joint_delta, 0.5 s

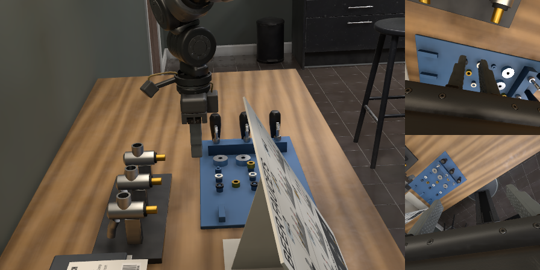R joints 149 -9 -131 96 -29 53 -157, 456 20 511, 0 0 -100, 0 -100 0, 110. L joints 72 55 -99 100 -68 -14 155, 450 397 101, 0 0 -100, 37 -93 0, 23. Torso joints 909. Camera 67 1291 552, 35 -85 -40, -93 -36 -5

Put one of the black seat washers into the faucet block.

L429513489530560441503500
